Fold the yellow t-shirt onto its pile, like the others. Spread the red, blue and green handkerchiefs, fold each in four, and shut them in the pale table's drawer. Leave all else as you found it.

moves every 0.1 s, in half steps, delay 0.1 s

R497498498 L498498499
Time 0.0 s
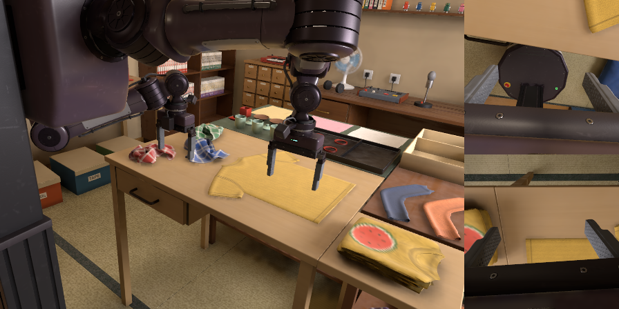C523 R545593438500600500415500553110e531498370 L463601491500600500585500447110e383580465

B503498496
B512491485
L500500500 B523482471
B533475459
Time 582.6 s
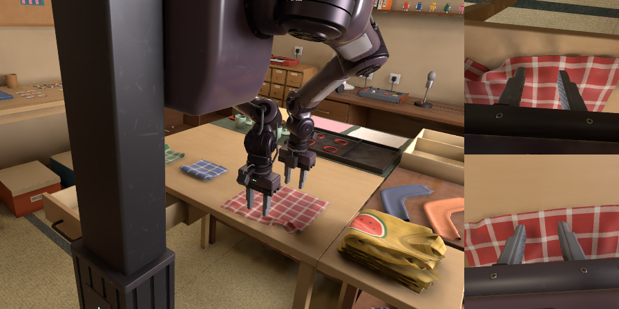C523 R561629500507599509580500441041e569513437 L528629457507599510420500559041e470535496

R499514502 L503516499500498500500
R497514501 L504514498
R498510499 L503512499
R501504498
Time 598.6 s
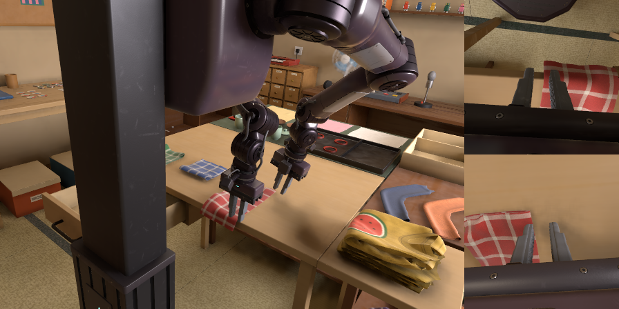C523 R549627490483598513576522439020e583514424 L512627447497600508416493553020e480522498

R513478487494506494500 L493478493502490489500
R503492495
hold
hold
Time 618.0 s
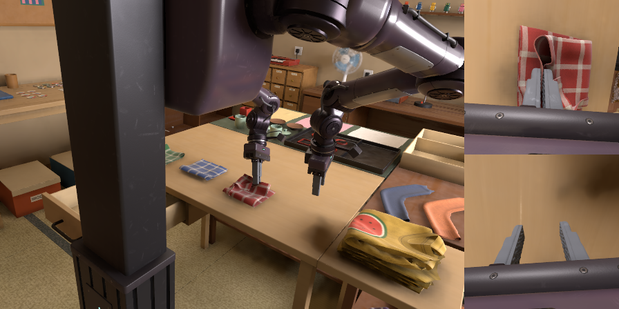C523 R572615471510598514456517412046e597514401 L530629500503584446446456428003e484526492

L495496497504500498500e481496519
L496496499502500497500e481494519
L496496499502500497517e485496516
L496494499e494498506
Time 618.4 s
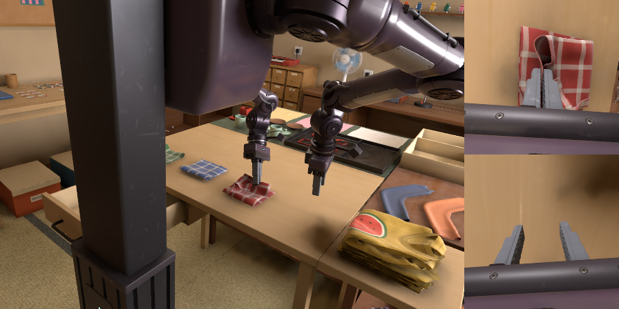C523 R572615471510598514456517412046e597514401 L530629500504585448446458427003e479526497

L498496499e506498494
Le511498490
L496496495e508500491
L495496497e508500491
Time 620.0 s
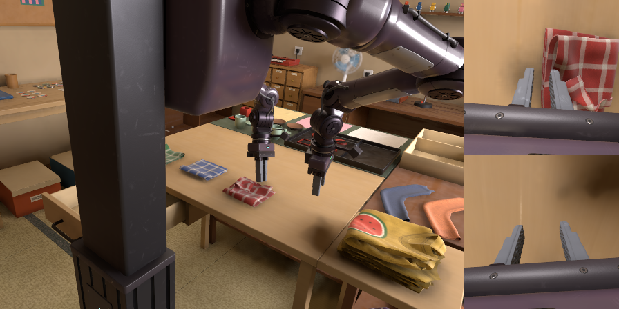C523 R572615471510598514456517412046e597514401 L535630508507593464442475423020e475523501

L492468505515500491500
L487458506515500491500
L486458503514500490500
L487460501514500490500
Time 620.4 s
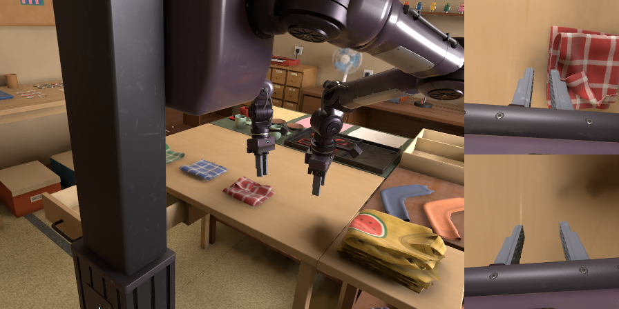C523 R572615471510598514456517412046e597514401 L534623510513596476441488420020e460520510

L489462502513500492500
L493476500
L497492498501500498500
hold
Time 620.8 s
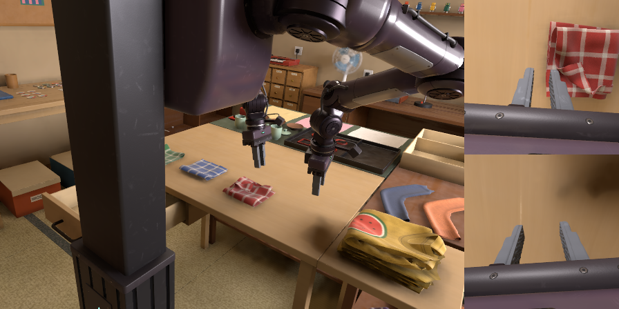C523 R572615471510598514456517412046e597514401 L532617510518597483440497420020e453517512

hold
L495500485502506501510
L491500470503510502500
L489500462505512503500
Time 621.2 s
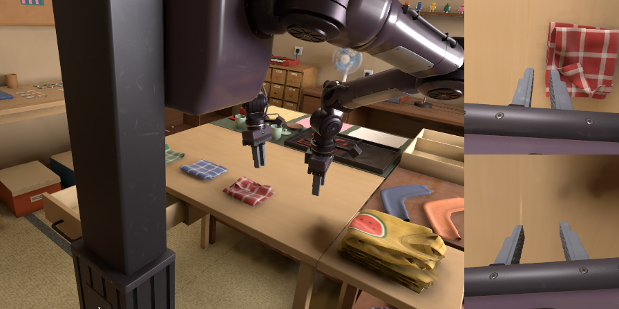C523 R572615471510598514456517412046e597514401 L532617508517597483438497422020e453518512

L489502462505514503500
L489502462505516503500
L487504461505518503500
L489504462505518503500
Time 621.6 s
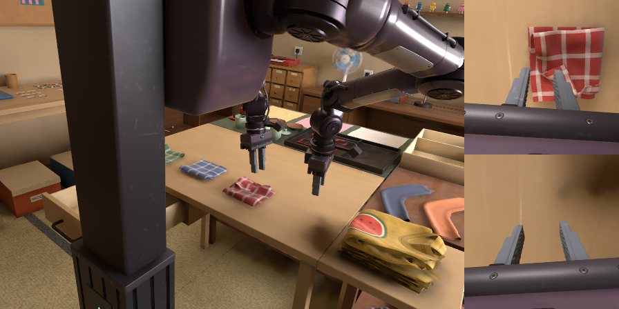C523 R572615471510598514456517412046e597514401 L530618500513598485430498429030e454518512

L489506466508520503500
L488508471508520503500
L489510473505520503500
L493512478507520504500
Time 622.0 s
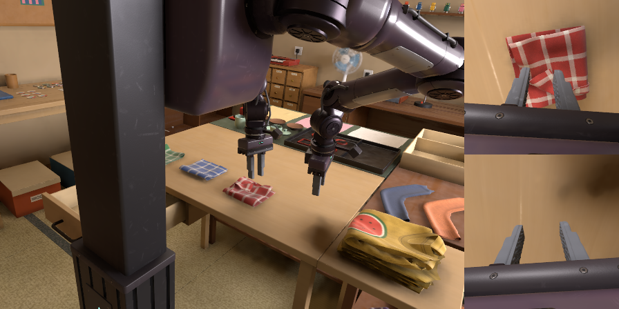C523 R572615471510598514456517412046e597514401 L527620493508599489420500440030e456519511

L494512484507518504500
L495512490505518503500
L494516494505516503500
L495522497503510502500
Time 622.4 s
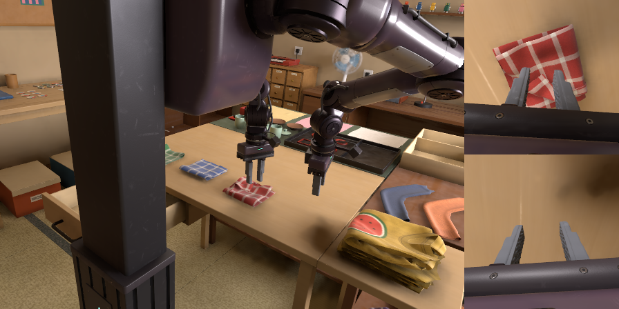C523 R573615471510598514456517412046e597514401 L526623490504600492412500452030e460519510

L497528498502506501500
L497536501
L498536503
L493522507
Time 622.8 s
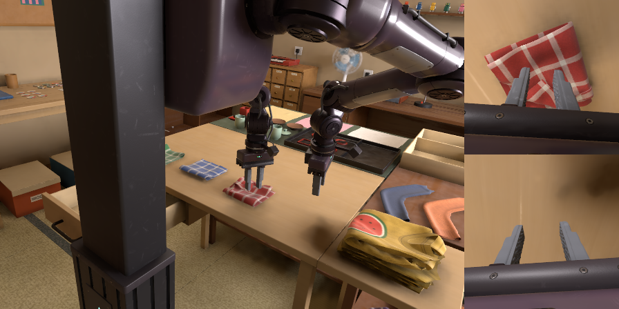C523 R572615471510598514456517412046e597514401 L526630490502600493410499456030e462523508

L491506513
L489500517
L490498515
L490498515
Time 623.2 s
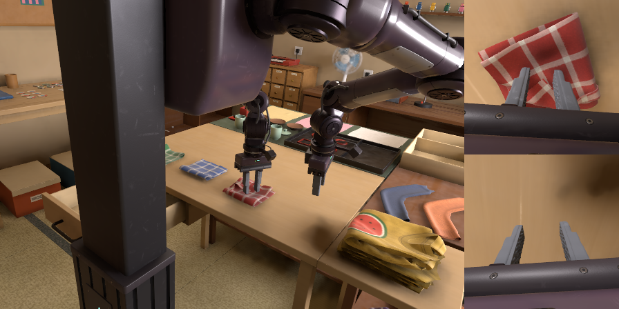C523 R572615471510598514456517412046e597514401 L525632493503600493410499456030e460523508

L490498515
L490498515
L490498515
L490500515
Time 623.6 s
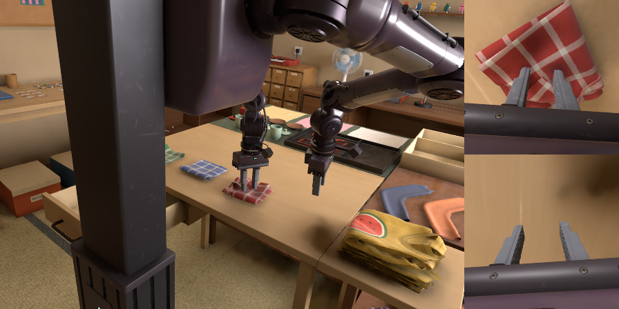C523 R572615471510598514456517412046e597514401 L523632497503600494410500456030e459522509

L490500515
L490498515
L490496515
L490498515
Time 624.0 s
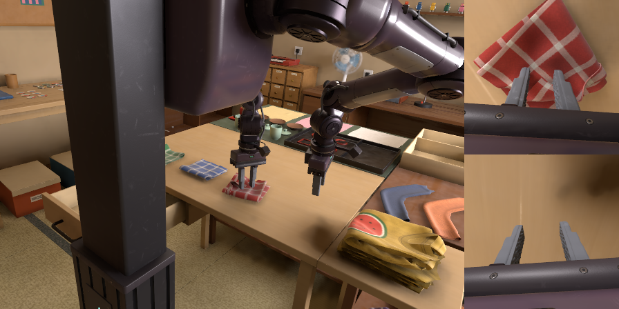C523 R572615471510598514456517412046e597514401 L521632500503600493410500456030e457521510

L490498515
L490498515
L491498513
L493498507
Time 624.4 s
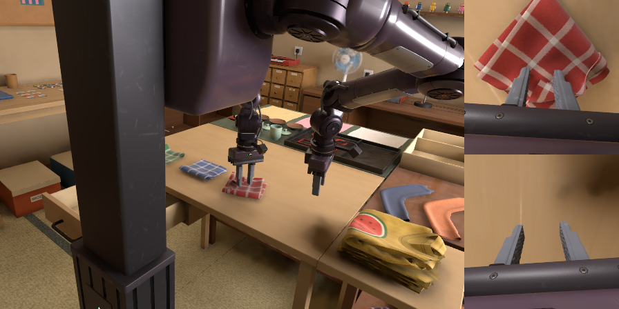C523 R572615471510598514456517412046e597514401 L519632504503600494410500456030e455521511

hold
hold
hold
hold
L499490497
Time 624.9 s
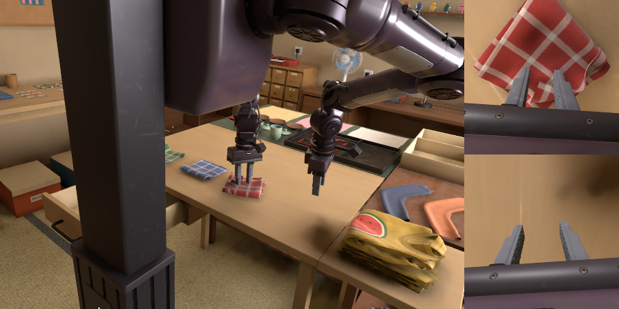C523 R572615471510598514456517412046e597514401 L519632505503600494410500456030e455521511

L501482496501500498500
L502478497
L502480497
L502486497500506500500
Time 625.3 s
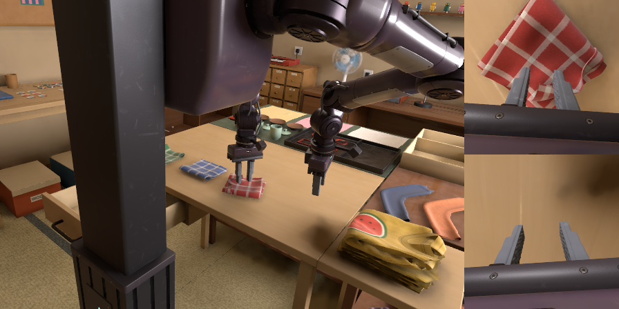C523 R572615471510598514456517412046e597514401 L519628504503600494410500456030e454519512

L501492498502514501500
L501496496502518501500
L502496494502518501485
L502496494502520501500
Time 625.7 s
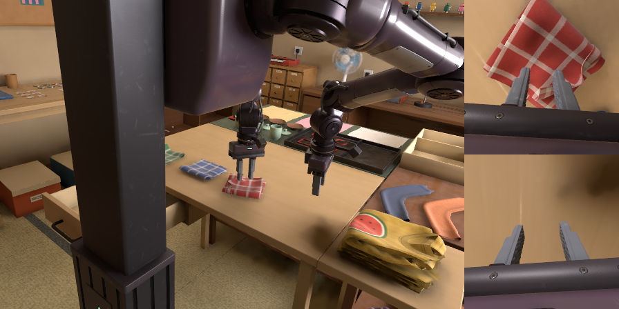C523 R572615471510598514456517412046e597514401 L520627504502600494406500466030e456518512

L503496495502522501500
L502496497503524499500e519488500
L502494497503526499500
L503494495502526501500
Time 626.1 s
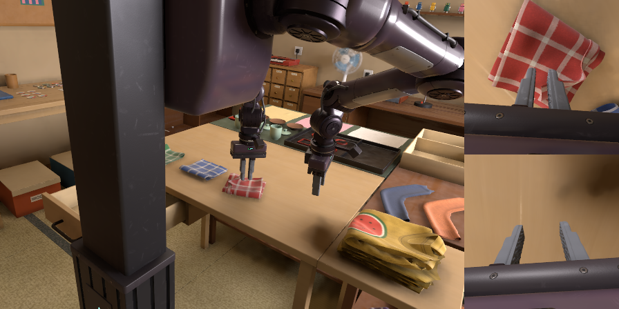C523 R572615471510598514456517412046e597514401 L521627503501600496402500483015e459515512

L502496494502526501500
L501498496502526501500
L501498496502528501500
L502496497502530501500
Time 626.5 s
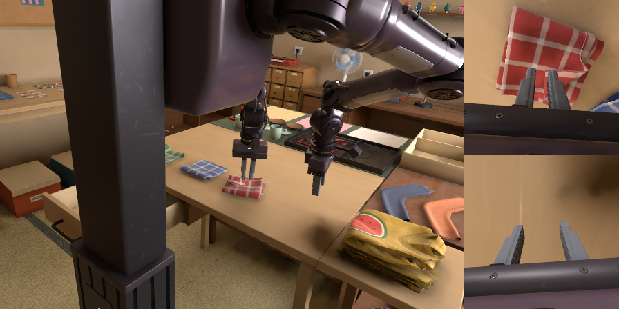C523 R572615471510598514456517412046e597514401 L522626502499600497400499503015e462514512

L502496497503528499500
L499498497503528499500
L499498497502528501500
L501498498502528501500
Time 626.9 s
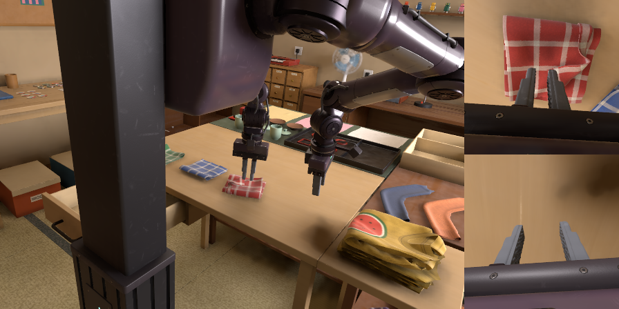C523 R572615471510598514456517412046e597514401 L522626502498600499403499525015e464512512

L501498498502528501500
L499498497502526501500
L498498499503524499500
L498498499503524499500
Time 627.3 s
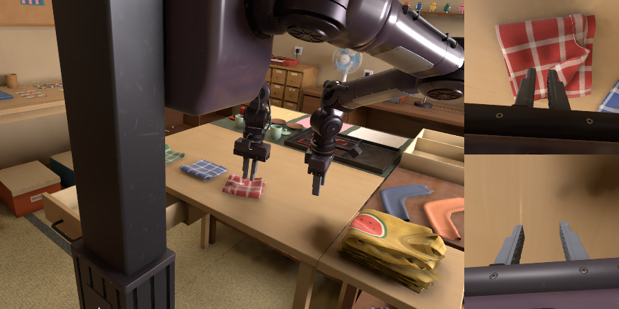C523 R573615471510598514456517412046e597514401 L523626502497600501411497545015e466511511

L498500499502522501500
L498508499502520501500
L497518501500520500500
L498528499500518500500
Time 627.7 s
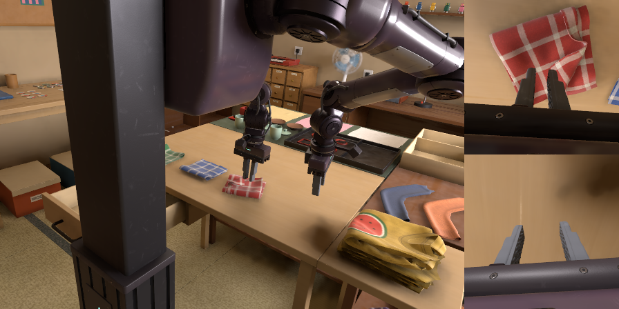C523 R572615471510598514456517412046e597514401 L523627502497600503420496559015e468511511

L498532499500514500500
L498520499500508500500
L497506498
hold
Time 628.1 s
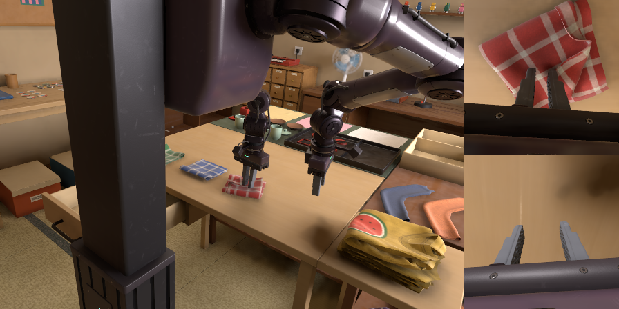C523 R573615471510598514456517412046e597514401 L523632502497600502425496566015e469513509

hold
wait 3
L498500499
hold
L498500499
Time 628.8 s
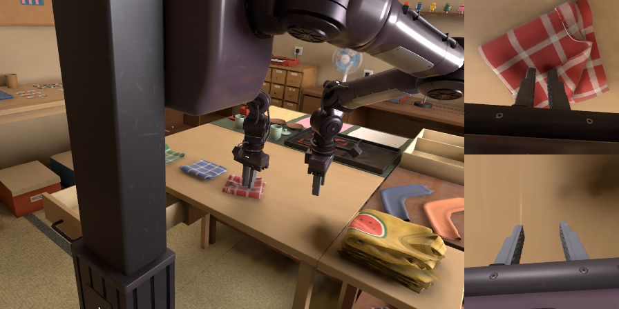C523 R572615471510598514456517412046e597514401 L523633502497600503425496566015e469513509

hold
L498500499
L497500501500502500509
hold
L494500501500500500518
L492500505
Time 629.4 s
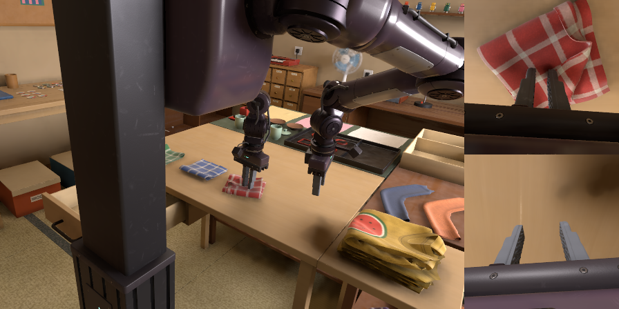C523 R572615471510598514456517412046e597514401 L522633502497600502426496567015e469513509

L491500506500500500527
L490500508
L488500507501500498510
L488500507
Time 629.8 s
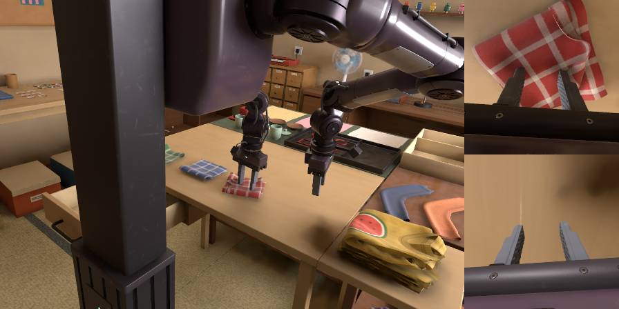C523 R573615471510598514456517412046e597514401 L521633504497600502426496567049e468513510

L490502505500500500509
L490502505
L491500503500500500510
L490500505
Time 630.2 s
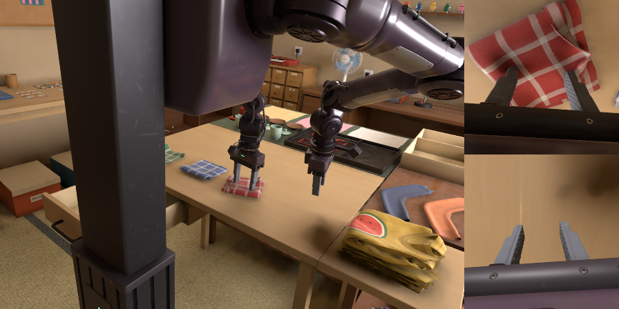C523 R572615471510598514456517412046e597514401 L519633505497600503425496567067e466513510

L490502505500500500510
L488502507
L490502505500500500510
L490500505
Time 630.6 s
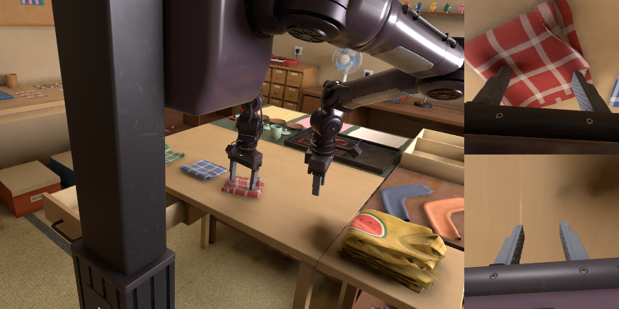C523 R572615471510598514456517412046e597514401 L517633507498600503425496567086e464512511

L491502503500500500509
L490502505
L491502506
L491502506
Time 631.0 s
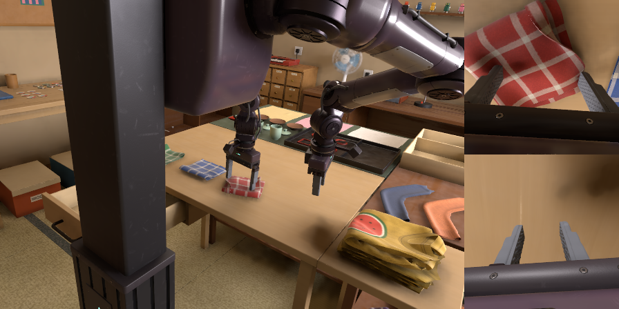C523 R572615471510598514456517412046e597514401 L516633508498600502425497567098e463512512

hold
hold
L496500499
hold
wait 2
